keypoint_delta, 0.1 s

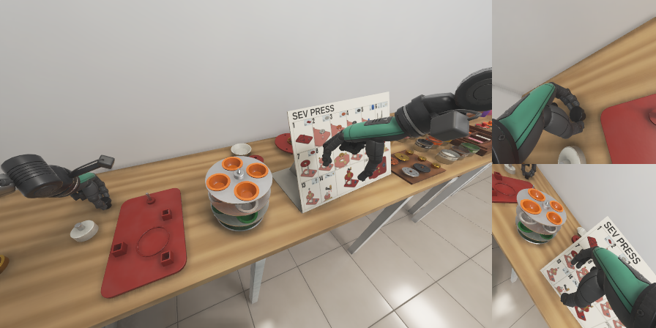R 236 258 296, 0 100 0, -72 0 70, 64, tips 15 8 125, 23 86 125, 6 86 126, -10 40 66, -22 39 59. L -436 405 312, 0 100 0, 57 0 -82, 31, tips 15 -23 125, 24 -69 126, 6 -69 126, -10 -40 66, -21 -39 60. Base. Head 0 32. Camera 436, 0 64 77, 100 0 0

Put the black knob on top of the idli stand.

R500500500497500503503500497t500500500m500500500r500500500l500500499 L500500500490501515510501486t502472491i499513496m500512495r500500497l500500498 B500500500
